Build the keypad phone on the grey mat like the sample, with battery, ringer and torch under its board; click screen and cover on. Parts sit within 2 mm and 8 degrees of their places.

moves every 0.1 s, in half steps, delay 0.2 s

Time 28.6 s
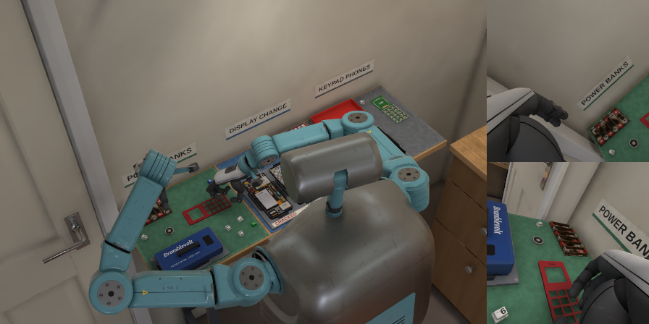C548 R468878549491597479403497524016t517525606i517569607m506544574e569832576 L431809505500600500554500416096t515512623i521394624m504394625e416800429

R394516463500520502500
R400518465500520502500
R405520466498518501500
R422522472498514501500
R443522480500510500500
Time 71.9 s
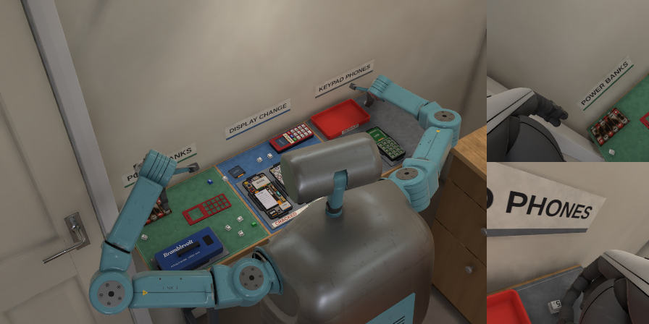C548 R594886664479596516547495588000t517539606i520551608m507544567e628827571 L431809505500600500554500416096t515512623i521394624m504394625e416800429

R500486500500494498500
R500484502499490498500
R499486504497484495500t501499500i500501500m500500502
R500490506496476493500t500495500i499506500m499500504
R500494508496470491500t500493500i498510500m499500506
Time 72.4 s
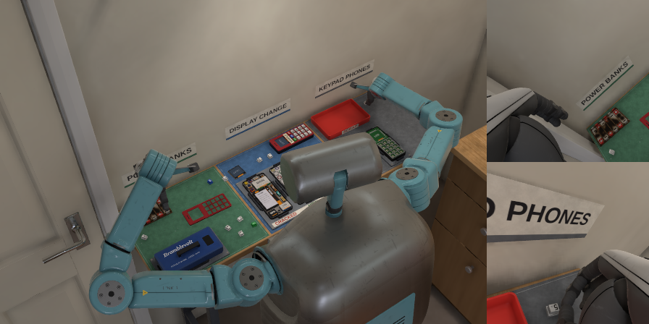C548 R594883664479597515543495590000t517540606i520551608m507544568e628827571 L431809505500600500554500416096t515512623i521394624m504394625e416800429

R498498508496468491500
R499500506497466489500m500500502
R500500506497466489500m500500501
R500500506499466489500
R498502508499464489500
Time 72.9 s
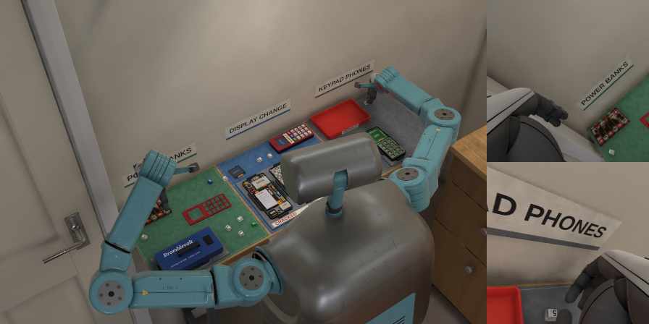C548 R594882665485599507517496598005t517533606i518561608m506544574e627826572 L431809505500600500554500416096t515512623i521394624m504394625e416800429

R498502508499464489500
R498502510500466490500
R496504509500468490500
R496508509500470490500
R496510507502476492500
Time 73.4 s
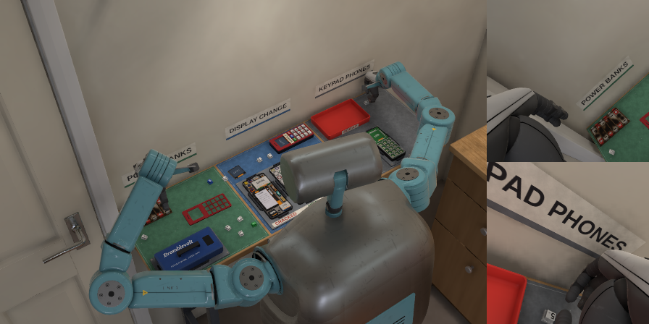C548 R593882667492600502486497599005t517533606i518562608m506544574e623827574 L431809505500600500554500416096t515512623i521394624m504394625e416800429

R497514505501482494500
R495516505501490496500
R495512505
R495508503499498498500
Ri499503501
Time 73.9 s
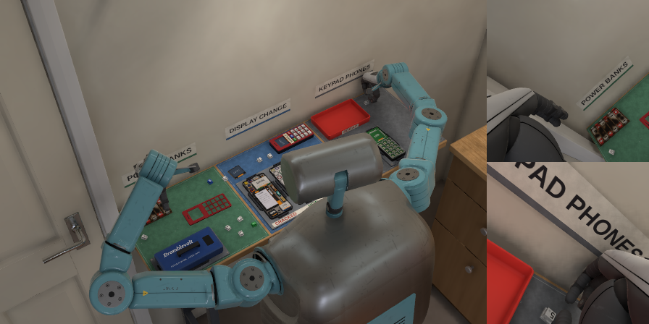C548 R594885669498600503467496594004t517533606i518560607m506544574e618829575 L432809505500600500554500416096t515512623i521394624m504394625e416800429

R493506502
Ri499504501
hold
R492508500i499504501
R490512498i499505501
R487520495497498497500
